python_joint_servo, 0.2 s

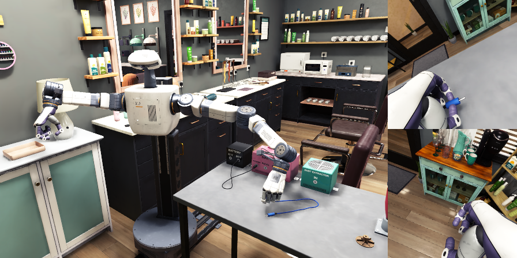R joints 109 53 -89 100 83 -78 82, 600 -219 303, 1 40 -92, 89 -42 -17, 12, tips 18 28 106, 18 67 108, 6 43 74, -10 40 66, -21 39 59. L joints 55 79 -68 48 128 -63 -60, 466 677 27, -10 -11 -99, -95 29 6, 0, tips 17 -35 106, 19 -56 108, 6 -44 68, -10 -40 60, -21 -40 54. Torso joints 660. Camera 1487 656 693, -91 -26 -32, -26 97 -3
right.servo_j([1.902, 0.925, -1.553, 1.738, 1.440, -1.369, 1.431])
right.gripper.move(0.012)
right.move_thumb(0.018, 0.028, 0.106)
right.move_index(0.018, 0.067, 0.108)
right.move_middle(0.006, 0.043, 0.074)
right.move_ring(-0.010, 0.040, 0.066)
right.move_little(-0.021, 0.039, 0.059)
left.servo_j([0.952, 1.386, -1.188, 0.839, 2.228, -1.092, -1.041])
left.gripper.move(0.000)
left.move_thumb(0.017, -0.035, 0.106)
left.move_index(0.019, -0.056, 0.108)
left.move_middle(0.006, -0.044, 0.068)
left.move_ring(-0.010, -0.040, 0.060)
left.move_little(-0.021, -0.040, 0.054)
torso.move(0.660)

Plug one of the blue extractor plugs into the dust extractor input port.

right.gripper.move(0.013)
right.move_thumb(0.018, 0.027, 0.106)
right.move_middle(0.006, 0.044, 0.073)
left.servo_j([1.040, 1.391, -1.181, 0.850, 2.045, -1.243, -1.166])
left.move_thumb(0.018, -0.042, 0.102)
left.move_index(0.020, -0.048, 0.103)
left.move_middle(0.006, -0.044, 0.066)
left.move_ring(-0.010, -0.041, 0.057)
left.move_little(-0.021, -0.040, 0.053)
